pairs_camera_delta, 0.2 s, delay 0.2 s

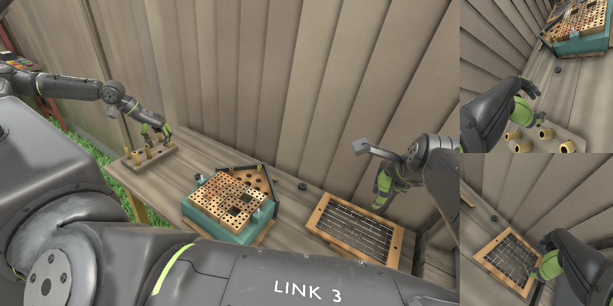R 352 104 536, -1 80 60, 47 -52 71, 24, tips 15 20 124, 15 74 126, 6 44 74, -10 40 66, -22 39 59. L -269 -39 832, 1 80 60, -99 9 -11, 36, tips 15 -22 124, 23 -73 125, 6 -72 125, -10 -40 66, -21 -39 60. Base. Camera 593, 1 -80 -60

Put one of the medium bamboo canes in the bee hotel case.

R: position x=+0 y=+0 z=+0 grip=+1 thumb thumb_x=+0 thumb_y=+0 thumb_z=+0 index index_x=+0 index_y=+0 index_z=+0 middle middle_x=+0 middle_y=+0 middle_z=+0 ring ring_x=+0 ring_y=+0 ring_z=-1 little little_x=+1 little_y=+0 little_z=-1 | L: position x=-56 y=-9 z=+21 rotation rx=+0.6 ry=-0.1 rz=+1.0 grip=-1 thumb thumb_x=+0 thumb_y=+0 thumb_z=+0 index index_x=+0 index_y=+0 index_z=+0 middle middle_x=+0 middle_y=-1 middle_z=+0 ring ring_x=+0 ring_y=+0 ring_z=-1 little little_x=+0 little_y=+0 little_z=+0 | base forward=+0 left=+0 turn_left=+0.0
